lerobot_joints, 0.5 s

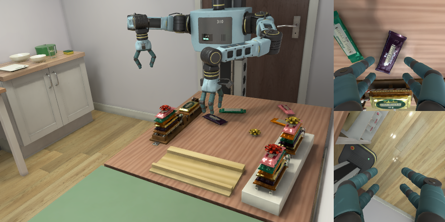R joints 103 68 -93 117 -81 96 -79, 418 -271 171, 0 0 -100, 61 -79 -1, 44, tips 19 -30 131, 19 31 132, -19 29 131, -19 -29 131. L joints 79 28 -81 66 -100 90 35, 582 175 59, 0 0 -100, 100 -5 0, 55, tips 18 35 132, 19 -36 131, -19 -36 131, -19 36 131. Torso joints 642. Base. Camera 1586 605 544, -76 -50 -41, -52 85 -8
{"right_j1.pos": 103.2, "right_j2.pos": 68.2, "right_j3.pos": -93.3, "right_j4.pos": 116.6, "right_j5.pos": -81.4, "right_j6.pos": 95.6, "right_j7.pos": -79.1, "right_grip.pos": 40, "right_thumb_x.pos": 19.0, "right_thumb_y.pos": -29.7, "right_thumb_z.pos": 130.8, "right_index_x.pos": 18.6, "right_index_y.pos": 30.8, "right_index_z.pos": 131.6, "right_middle_x.pos": -18.6, "right_middle_y.pos": 29.3, "right_middle_z.pos": 130.8, "right_ring_x.pos": -18.6, "right_ring_y.pos": -29.3, "right_ring_z.pos": 130.7, "left_j1.pos": 79.5, "left_j2.pos": 27.8, "left_j3.pos": -81.3, "left_j4.pos": 66.1, "left_j5.pos": -100.0, "left_j6.pos": 89.5, "left_j7.pos": 34.6, "left_grip.pos": 49, "left_thumb_x.pos": 18.4, "left_thumb_y.pos": 35.4, "left_thumb_z.pos": 131.5, "left_index_x.pos": 18.6, "left_index_y.pos": -35.6, "left_index_z.pos": 131.2, "left_middle_x.pos": -18.6, "left_middle_y.pos": -35.9, "left_middle_z.pos": 131.1, "left_ring_x.pos": -18.6, "left_ring_y.pos": 35.5, "left_ring_z.pos": 131.1, "t1.pos": 641.5, "forward.pos": 0.0, "left.pos": 0.0, "turn_left.pos": 0.0}

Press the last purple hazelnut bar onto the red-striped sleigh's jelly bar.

{"right_j1.pos": 103.2, "right_j2.pos": 68.2, "right_j3.pos": -93.3, "right_j4.pos": 116.7, "right_j5.pos": -81.4, "right_j6.pos": 95.6, "right_j7.pos": -79.0, "right_grip.pos": 39, "right_thumb_x.pos": 19.0, "right_thumb_y.pos": -29.9, "right_thumb_z.pos": 130.8, "right_index_x.pos": 18.6, "right_index_y.pos": 30.3, "right_index_z.pos": 131.4, "right_middle_x.pos": -18.6, "right_middle_y.pos": 29.7, "right_middle_z.pos": 130.8, "right_ring_x.pos": -18.6, "right_ring_y.pos": -29.0, "right_ring_z.pos": 130.7, "left_j1.pos": 77.5, "left_j2.pos": 28.4, "left_j3.pos": -82.9, "left_j4.pos": 64.6, "left_j5.pos": -100.3, "left_j6.pos": 86.3, "left_j7.pos": 11.5, "left_grip.pos": 49, "left_thumb_x.pos": 18.4, "left_thumb_y.pos": 34.9, "left_thumb_z.pos": 131.4, "left_index_x.pos": 18.6, "left_index_y.pos": -35.8, "left_index_z.pos": 131.2, "left_middle_x.pos": -18.6, "left_middle_y.pos": -36.2, "left_middle_z.pos": 131.1, "left_ring_x.pos": -18.6, "left_ring_y.pos": 35.7, "left_ring_z.pos": 131.0, "t1.pos": 641.6, "forward.pos": 0.1, "left.pos": -0.1, "turn_left.pos": 0.0}
